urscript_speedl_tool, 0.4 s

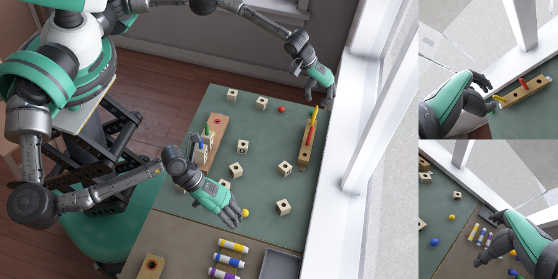R 28 982 556, 0 100 -1, 95 0 -31, 96, tips 15 -12 123, 21 106 124, 4 106 125, -13 107 122, -28 104 102. L 363 991 978, -1 100 0, -95 0 31, 29, tips 15 -25 124, 24 -69 125, 7 -69 125, -10 -41 66, -21 -39 59. Base. Camera 1157, 1 78 63, 100 -1 0

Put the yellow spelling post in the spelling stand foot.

speedl(in_tool([0.000, 0.000, 0.000, 0.00, 0.00, 0.00]), a=5) # right
rq_move(0) # right
set_thumb([0.000, 0.000, 0.000]) # right
set_index([0.000, 0.000, 0.000]) # right
set_middle([0.000, 0.000, 0.000]) # right
set_ring([0.000, 0.000, 0.000]) # right
set_little([0.000, 0.000, 0.000]) # right
speedl(in_tool([-0.012, -0.018, 0.011, 0.00, 0.00, 0.00]), a=5) # left
rq_move(178) # left
set_thumb([0.000, 0.000, 0.000]) # left
set_index([0.000, 0.000, 0.000]) # left
set_middle([0.000, 0.000, 0.000]) # left
set_ring([0.000, 0.000, 0.000]) # left
set_little([0.000, 0.000, 0.000]) # left
set_base([0.000, 0.000, 0.000])
